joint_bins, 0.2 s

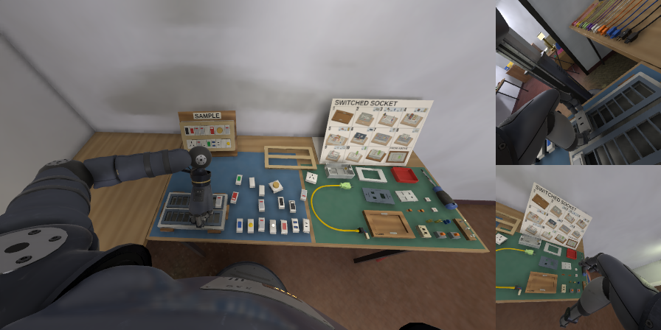R joints 88 112 -69 129 -97 73 -146, 360 -470 351, 0 0 -100, 97 -25 0, 96, tips 15 -12 123, 21 106 124, 4 106 125, -13 107 122, -28 104 102. L joints 49 55 -76 112 96 -95 -115, 299 228 66, -2 -2 -100, 98 18 -3, 41, tips 15 -19 124, 24 -74 126, 6 -74 125, -10 -42 57, -21 -41 53. Torso joints 753. Base. Camera 122 17 656, 59 14 -80, 23 -97 0

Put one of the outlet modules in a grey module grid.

128 128 128 128 128 128 128 255 128 128 128 128 128 128 128 128 128 128 128 128 128 128 128 125 126 127 124 124 131 125 68 128 128 128 128 128 128 128 128 128 128 128 128 128 128 128 128 128 128 128
